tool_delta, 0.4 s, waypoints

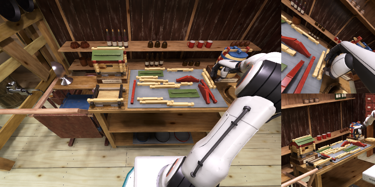R 543 554 656, 0 99 17, 1 -17 99, 26, tips 21 43 177, 34 90 178, 9 91 178, -14 57 94, -30 55 85. Base. Camera 634, 0 74 67, 100 0 0

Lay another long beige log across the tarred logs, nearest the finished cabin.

R495501505499499500501t500500500m500500500r500500500l500500500 B500500500
